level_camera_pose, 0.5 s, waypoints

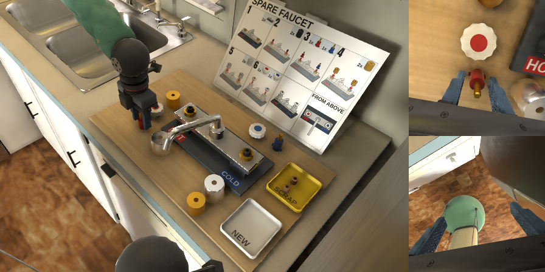R -51 594 113, 0 100 0, 53 0 -85, 110. L -158 625 597, 0 100 0, 70 0 -71, 40. Base. Camera 1575, 2 75 66, 100 -3 0
R487648278500600500553500415110 L460656399500600500570500429040 B500500500

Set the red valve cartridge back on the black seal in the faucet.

R487649278 L460656399500600499570500429012
